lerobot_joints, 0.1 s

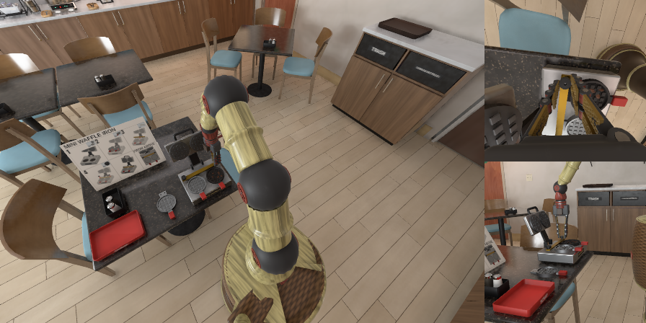R joints 20 27 31 86 1 35 -108, 590 -204 867, 1 1 -100, -100 5 -1, 25. Torso joints 250. Camera 33 137 1732, 41 -42 -81, -71 -70 0
{"j1.pos": 20.4, "j2.pos": 27.1, "j3.pos": 31.4, "j4.pos": 86.0, "j5.pos": 1.2, "j6.pos": 34.8, "j7.pos": -108.3, "grip.pos": 19, "t1.pos": 250.0}

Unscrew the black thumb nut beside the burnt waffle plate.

{"j1.pos": 20.4, "j2.pos": 26.8, "j3.pos": 31.7, "j4.pos": 86.2, "j5.pos": 0.7, "j6.pos": 34.6, "j7.pos": -135.0, "grip.pos": 13, "t1.pos": 250.0}
